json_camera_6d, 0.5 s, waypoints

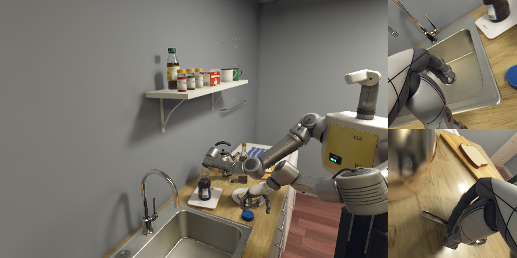R 236 347 1581, 4 96 27, 96 -11 26, 0, tips 19 44 122, 20 59 121, 7 47 72, -11 44 63. L 282 364 1002, 3 96 27, 97 3 -23, 85, tips 10 0 134, 26 -102 135, 7 -101 135, -11 -43 71. Camera 1697, -4 -96 -27
{"right": {"position": [0.236, 0.347, 1.581], "rotation": [-0.276, -0.252, 0.927, 0.960, -0.110, 0.256], "gripper": 0.000, "thumb": [0.019, 0.044, 0.122], "index": [0.020, 0.059, 0.121], "middle": [0.007, 0.047, 0.072], "ring": [-0.011, 0.044, 0.063]}, "left": {"position": [0.282, 0.364, 1.002], "rotation": [0.227, -0.275, 0.934, 0.973, 0.031, -0.228], "gripper": 0.085, "thumb": [0.010, 0.000, 0.134], "index": [0.026, -0.102, 0.135], "middle": [0.007, -0.101, 0.135], "ring": [-0.011, -0.043, 0.071]}}

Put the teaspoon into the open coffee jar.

{"right": {"position": [0.235, 0.317, 1.572], "rotation": [-0.277, -0.252, 0.927, 0.960, -0.112, 0.257], "gripper": 0.000, "thumb": [0.019, 0.049, 0.120], "index": [0.019, 0.057, 0.122], "middle": [0.007, 0.048, 0.073], "ring": [-0.011, 0.045, 0.065]}, "left": {"position": [0.282, 0.364, 1.002], "rotation": [0.227, -0.275, 0.934, 0.973, 0.030, -0.228], "gripper": 0.085, "thumb": [0.010, -0.001, 0.134], "index": [0.026, -0.101, 0.135], "middle": [0.007, -0.102, 0.135], "ring": [-0.011, -0.044, 0.070]}}
